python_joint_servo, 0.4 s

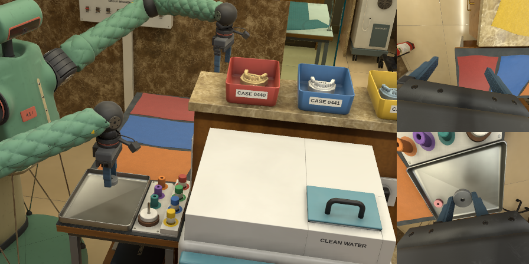R joints 108 61 -92 119 104 -97 46, 645 -288 92, 0 0 -100, 24 -97 0, 41. L joints 139 66 -124 101 110 -98 31, 699 502 183, 0 0 -100, 0 -100 0, 110. Torso joints 451. Base. Camera 1360 -1414 998, -32 81 -49, 92 39 4
right.servo_j([1.885, 1.058, -1.609, 2.078, 1.820, -1.696, 0.795])
right.gripper.move(0.041)
left.servo_j([2.418, 1.150, -2.156, 1.763, 1.917, -1.710, 0.539])
left.gripper.move(0.110)
torso.move(0.451)
base.move(0.000, 0.000, 0.000)

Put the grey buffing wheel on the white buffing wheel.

right.servo_j([1.878, 0.988, -1.620, 1.887, 1.793, -1.709, 0.672])
right.gripper.move(0.038)
left.servo_j([2.420, 1.151, -2.155, 1.764, 1.918, -1.711, 0.539])
